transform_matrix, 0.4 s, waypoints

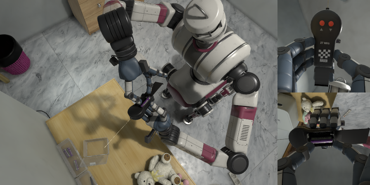R 636 70 419, 3 56 -83, -94 -28 -22, 35, tips 0 -27 145, 23 100 131, 0 26 147, -23 100 131. L 638 90 376, 18 -52 84, -35 76 55, 32, tips 0 26 145, 23 -24 147, 0 -24 147, -23 -24 147. Camera 781 244 973, -23 -31 -92, -81 59 0
right matrix: 0.353 -0.935 0.027 0.636 -0.779 -0.278 0.562 0.070 -0.518 -0.219 -0.827 0.419; gripper: 0.035; thumb: 0.000 -0.027 0.145; index: 0.023 0.100 0.131; middle: 0.000 0.026 0.147; ring: -0.023 0.100 0.131
left matrix: 0.919 -0.349 0.185 0.638 0.393 0.760 -0.517 0.090 0.040 0.548 0.836 0.376; gripper: 0.032; thumb: 0.000 0.026 0.145; index: 0.023 -0.024 0.147; middle: 0.000 -0.024 0.147; ring: -0.023 -0.024 0.147

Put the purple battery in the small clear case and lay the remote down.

right matrix: 0.352 -0.935 0.027 0.637 -0.779 -0.277 0.562 0.076 -0.518 -0.219 -0.827 0.409; gripper: 0.036; thumb: 0.000 -0.028 0.145; index: 0.023 0.104 0.128; ring: -0.023 0.104 0.128
left matrix: 0.919 -0.349 0.185 0.637 0.393 0.760 -0.517 0.090 0.040 0.548 0.836 0.376; gripper: 0.018; thumb: 0.000 -0.006 0.130; index: 0.023 -0.006 0.141; middle: 0.000 -0.006 0.141; ring: -0.023 -0.005 0.141
